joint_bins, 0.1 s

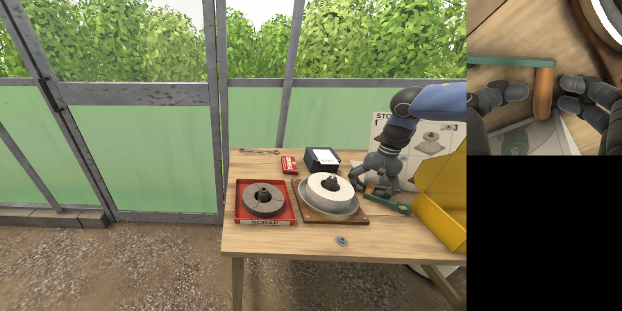R joints 123 52 -131 101 -73 16 78, 754 -451 808, -1 -1 -100, 55 83 -1, 38, tips 0 -31 159, 15 29 160, -15 30 160. Torso joints 494. Base. Head 7 32. Camera 144 4 1331, 84 10 -54, 12 -99 -1

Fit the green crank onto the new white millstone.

127 128 128 128 128 128 128 65 128 128 128 128 128 128 128 128 128 128 128 128 128 128 128
